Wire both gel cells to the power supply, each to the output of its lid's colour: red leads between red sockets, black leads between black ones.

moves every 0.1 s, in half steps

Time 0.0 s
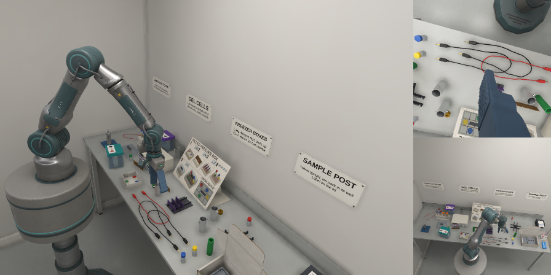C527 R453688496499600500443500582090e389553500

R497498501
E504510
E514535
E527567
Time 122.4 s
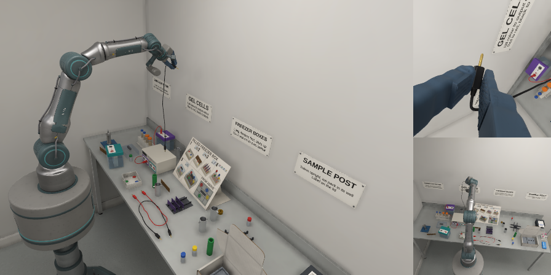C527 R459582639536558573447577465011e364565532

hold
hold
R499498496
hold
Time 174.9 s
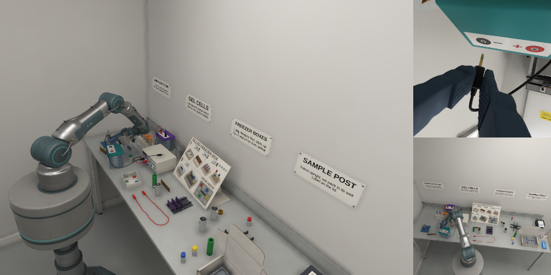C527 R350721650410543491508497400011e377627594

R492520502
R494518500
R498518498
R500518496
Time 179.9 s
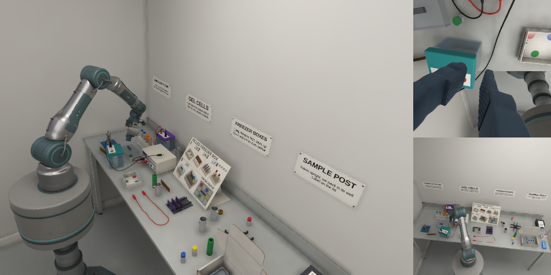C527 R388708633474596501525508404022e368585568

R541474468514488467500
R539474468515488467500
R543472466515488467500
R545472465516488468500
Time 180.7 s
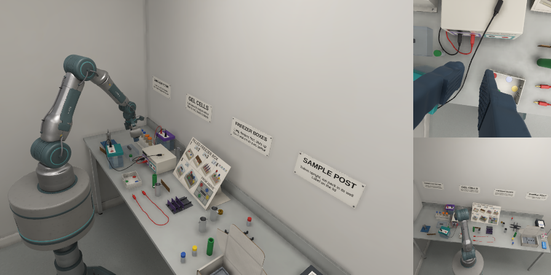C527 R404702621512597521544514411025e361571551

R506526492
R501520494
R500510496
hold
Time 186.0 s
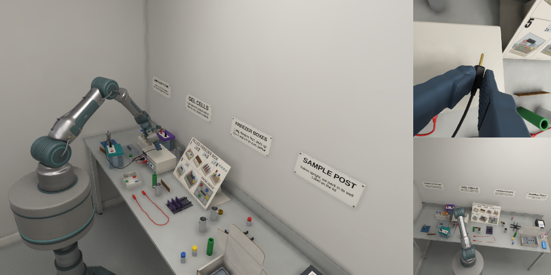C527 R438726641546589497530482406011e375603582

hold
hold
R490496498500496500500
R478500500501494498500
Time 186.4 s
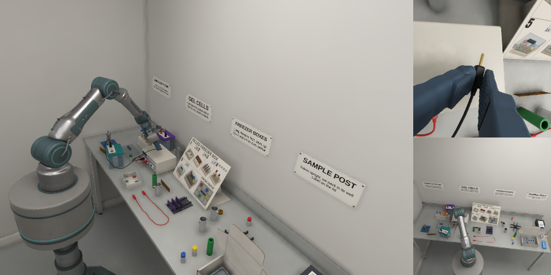C527 R438727641545589498531482407011e374603582

R462502503502488494500
R447506507501484494500
R429510504501478494500
R419516500501474494500
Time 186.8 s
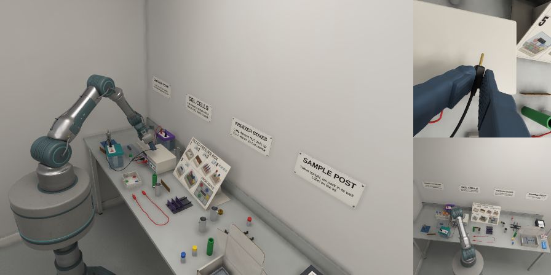C527 R429728643549587503539481410011e368600583

R423522485500476496500
R436528467498480499500
R454536447494486501500
R471542434493490502500
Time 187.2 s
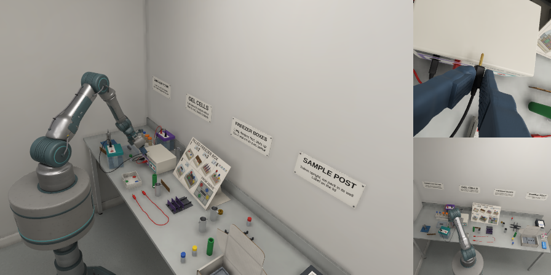C527 R413735637550586510554479418011e362597583

R487548432493496502500
R497552439493500502500
R503554457494500500500
R504554474496500499500
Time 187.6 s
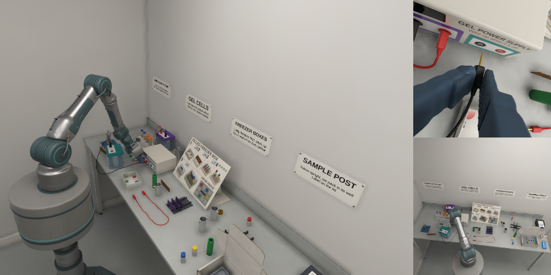C527 R412746625549587507555476420011e365602585

R504548487
R504540496
R503528500
R503516500
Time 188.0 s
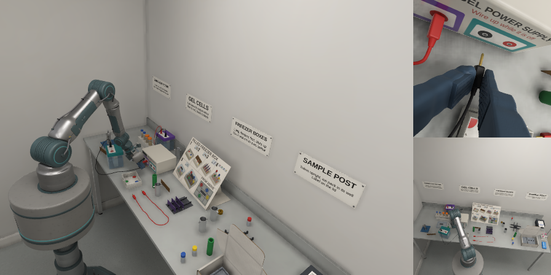C527 R412756624549587506555474421011e367609590

R501506499
hold
hold
R504496501
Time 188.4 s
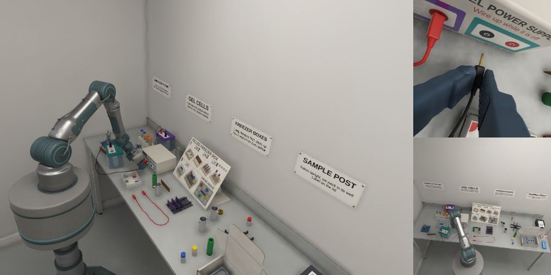C527 R413757624549587506555475421011e368610590

R510498507
R516498512
R522498514501498499500
R519496512
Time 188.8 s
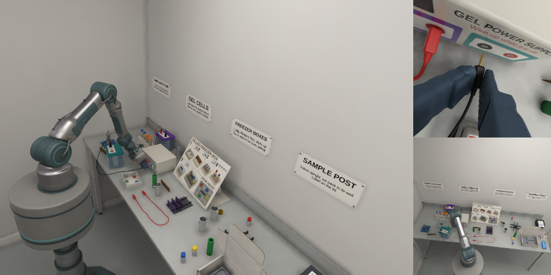C527 R417757627549587507556474421011e369612590

R515496511
R515496511
R516498509
R519498512
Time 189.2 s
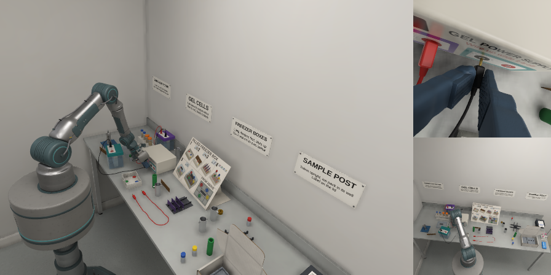C527 R420757630549587507556474421011e371613590

R520496513
R519496512
R518498513
R515498511
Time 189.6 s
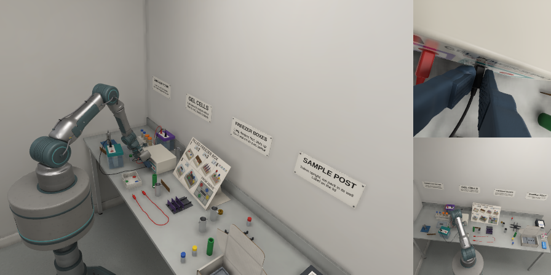C527 R422757631549587506556474421011e372614590

hold
hold
R504498504
R500498500503500497510
R500498500503500497508
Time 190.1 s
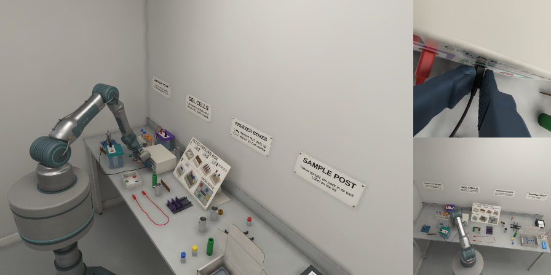C527 R422757631549587507556474421013e372614590

R499498499
hold
hold
R497496497
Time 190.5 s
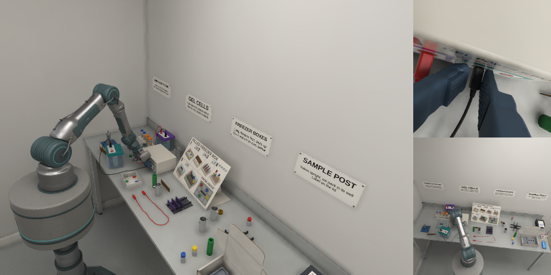C527 R422757631550586507556474421019e372614590

R497494494
R494490495
R491484495
R487474493
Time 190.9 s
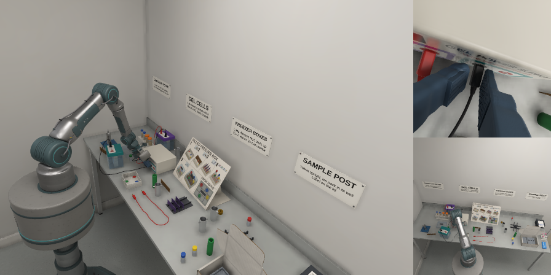C527 R421755631550586507556474421019e371613590

R481462494
R476454491
R474452493
R477460492
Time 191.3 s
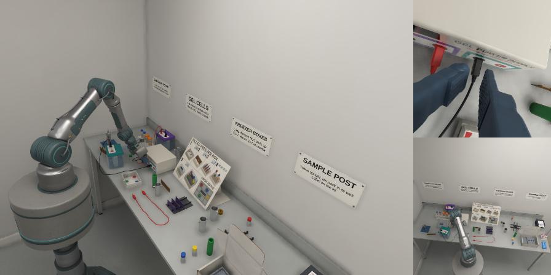C527 R417748630550586508556474421019e367605587

R483474495
R493488496
hold
R500496497
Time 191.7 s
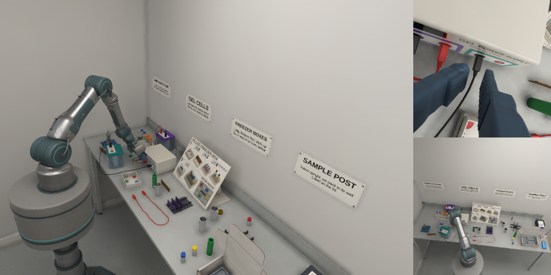C527 R415744630550586507556474421019e366602585

hold
R498496496
R501498490500504503500
R501498482499508504500
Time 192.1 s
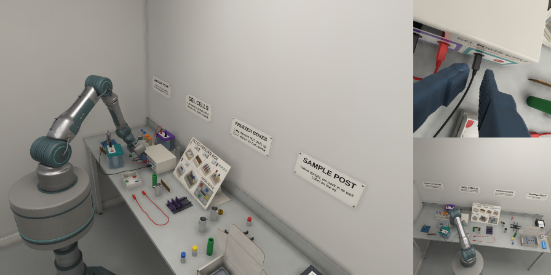C527 R415743629549587507555475421019e366602585

R500498467498516509500
R500498455498522511500
R499498443497526513500
R500500436497530515503
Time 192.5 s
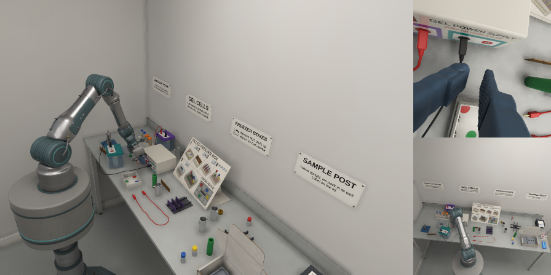C527 R415743619542591497543477412019e368600583

R497500434498534518500
R497498436498534520500
R496498438498534519500
R496498438498534516500
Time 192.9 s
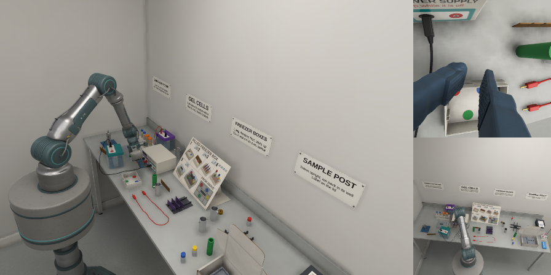C527 R414744606527595487522481404022e373597578

R495498442499532516500
R497498444502532519500
R498500445501534518500
R497500445502534516500
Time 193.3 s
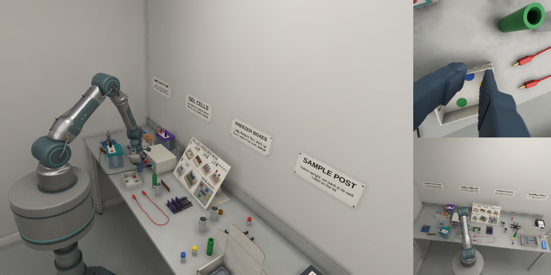C527 R414744596513598483503483402022e380595572

R495498448503534516500
R495496450502534518500
R498496452503532518500
R497498452504532518503
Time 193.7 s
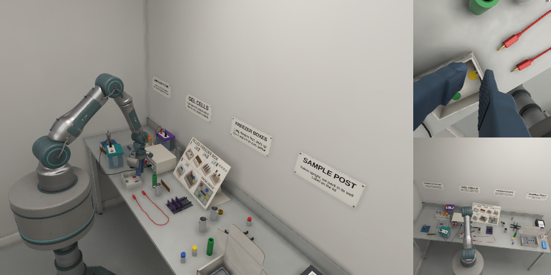C527 R413744585495599485478484404022e386594565

R496498452505534517503
R496498453504534515500
R497496454505532515500
R496496454507532517500
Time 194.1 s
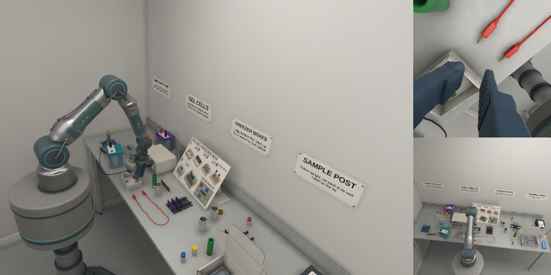C527 R412744575480598492456484411025e393593557

R497498453508534516500
R497498454508534514500
R497498452507532515500
R499500451508532514500
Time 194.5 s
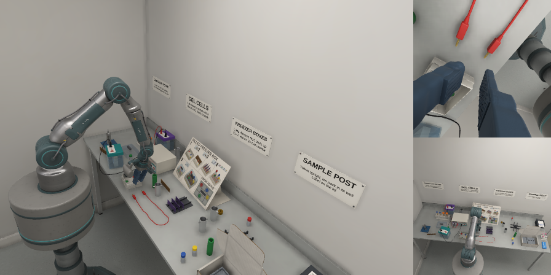C527 R412743566470595502440483422025e400593547

R500510453509528511500
R498520460508522509500
R498530473504514507500
R499536483502508504500
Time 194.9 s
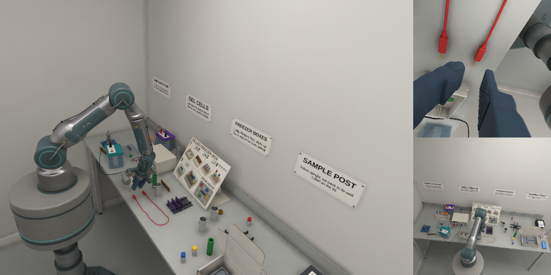C527 R412749558464592514428482433025e408597538

R498532493500504500500
R497522497
hold
R497502500
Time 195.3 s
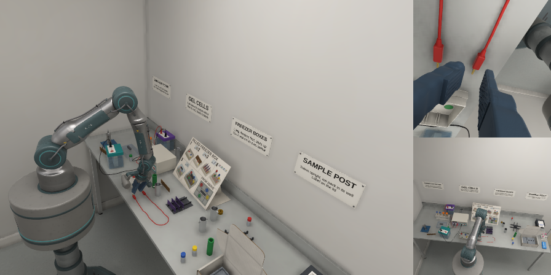C527 R412753557464592514427482434025e411601539

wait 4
R497498500
R496498502
hold
hold
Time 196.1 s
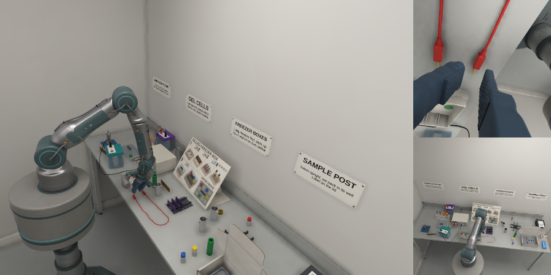C527 R412753557465592514427482434025e411601539

hold
R496504499500504500500
R494514498500510500500
R491526498500516500500
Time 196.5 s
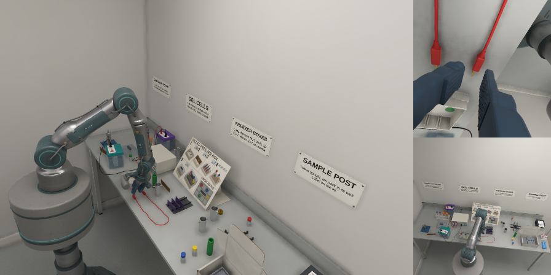C527 R411756557465592516424482437025e412602539

R490532497501518498500
R491532496501514498500
R492528497500510500500
R494524499500506500500
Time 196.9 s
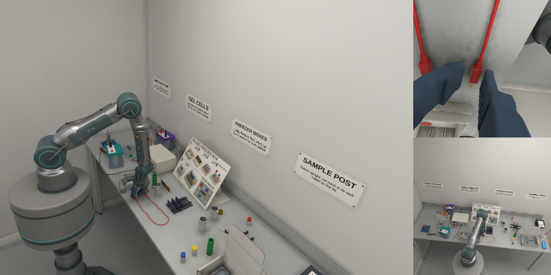C527 R409763557467592519418482445025e416608539

R498520499
R498512499
R497506501
R497504501498500499475
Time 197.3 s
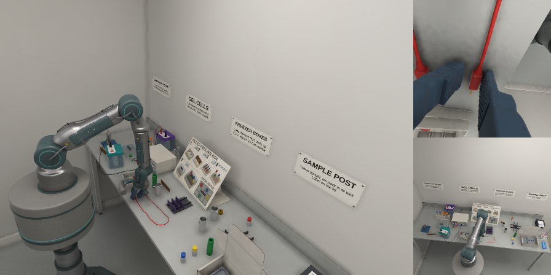C527 R409765557467592520418483445025e418611539

hold
hold
hold
hold
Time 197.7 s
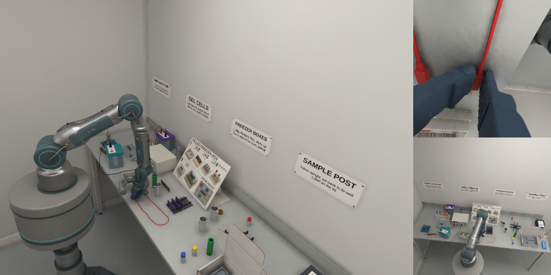C527 R409765557467593519418482445011e417610540

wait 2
R497498501
R497490501
R497472501
R497456498
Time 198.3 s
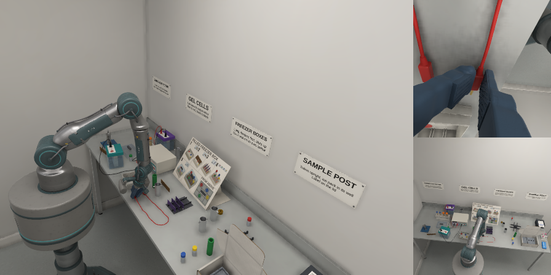C527 R410761557467593519418482445011e416608539

R497444498
R497444501
R497464501
hold
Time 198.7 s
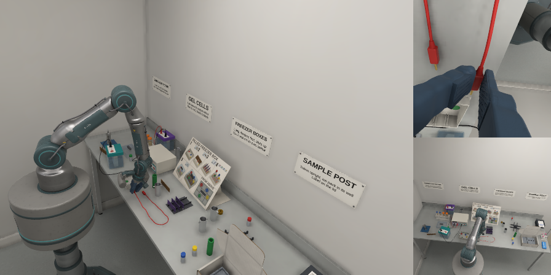C527 R409753557468593519418482445011e411599537

hold
hold
R497496501
R496494500500502500500
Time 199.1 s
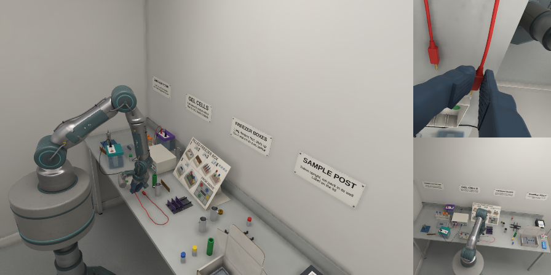C527 R409752557467593519418482445011e411599537

R494492503500504500500
R492486507499510502500
R489480512498516503500
R483474518497522505500
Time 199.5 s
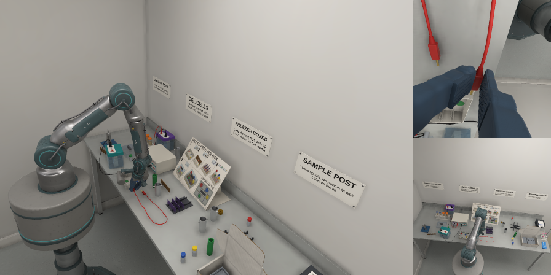C527 R408750558468592520415481452011e409597537

R478466523495528506500
R475460524494532508500
R474458525495534509500
R474460526495534509500
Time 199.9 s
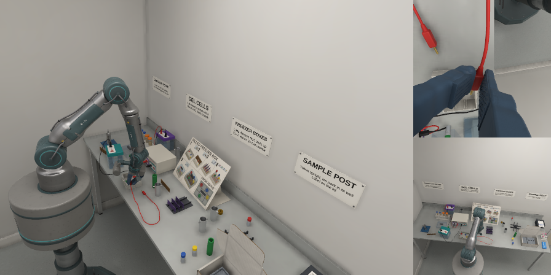C527 R403741564468592524406474476011e403591538

R474458527496536509500
R472458527495536509500
R473458527495536512500
R474458526496534512500
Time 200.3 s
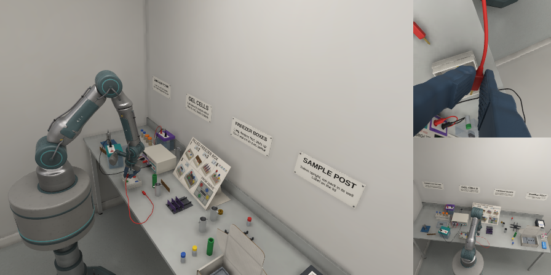C527 R398734569469591528406467500011e395584539

R474456526497534512500
R474456527498534512500
R475458526499534513500
R475458527500534513500
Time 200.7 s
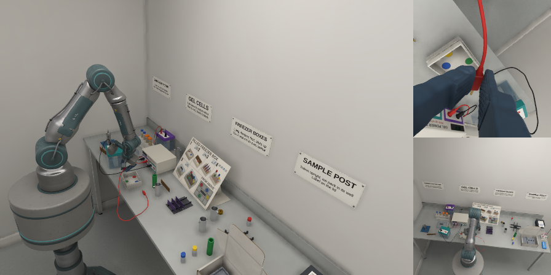C527 R393724576469588535413458528011e387577538

R473458525499534513500
R473458526499534516500
R473458526501534518500
R476456525502532518500
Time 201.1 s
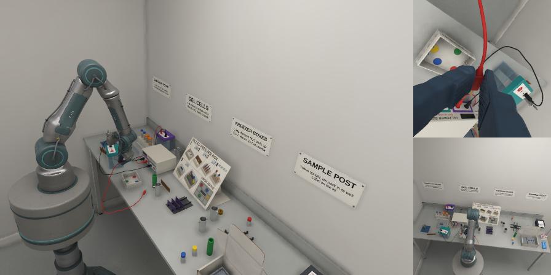C527 R388715582469585542429450549011e379572536

R474458525502532519500
R474458525501530520500
R474458525501530521500
R474458525501530523500
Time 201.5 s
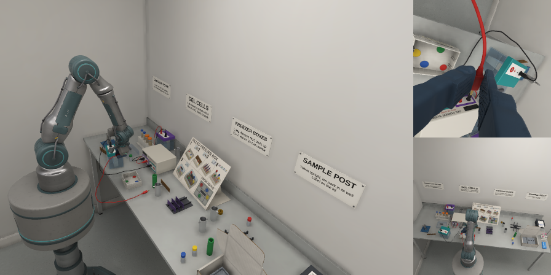C527 R382707587467580550450441563011e372568533

R474458526501528524500
R476460524502526526500
R476460523503526525500
R476460523503526527500
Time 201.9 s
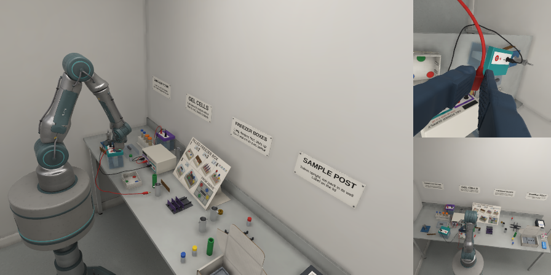C527 R377698593464574557476433571011e367566531

R477462524504524529500
R478468525502522529500
R478476528499522530500
R481486529496522528500
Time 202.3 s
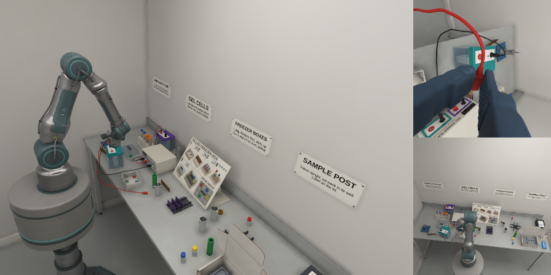C527 R373693599459566564503432573011e365565531

R482494530495522530500
R483502533494520530500
R484508535493520529500
R483510536492520531500
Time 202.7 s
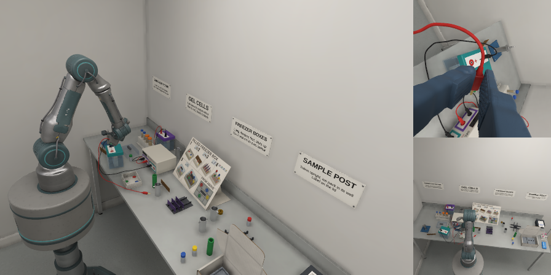C527 R370694607456560567529439574011e368568537

R483510534491520531500
R483510534493520529500
R484512535492518530500
R484512536492518530500
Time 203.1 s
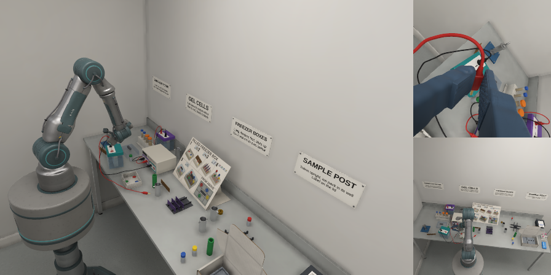C527 R367697614453554569549451572011e372573545

R484512539491518530500
R484512538493518531500
R482512539493518532500
R481514543493518532500
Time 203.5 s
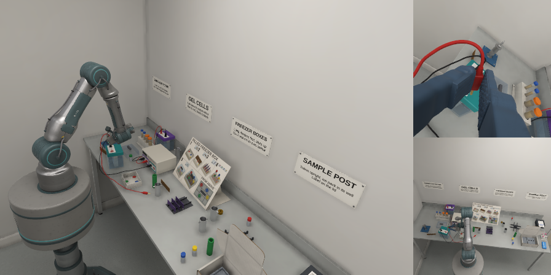C527 R363700624450547573570472566011e375578553

R481514548493516533500
R481520549497514529500
R481528546498512526500
R484536538499508522500
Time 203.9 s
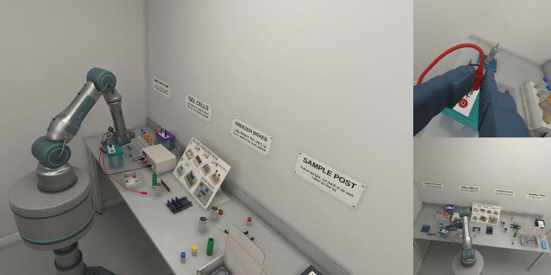C527 R359706635448539576580491559011e378587565

R487544530502506516500
R493544519501504510500
R494542508
R496532499
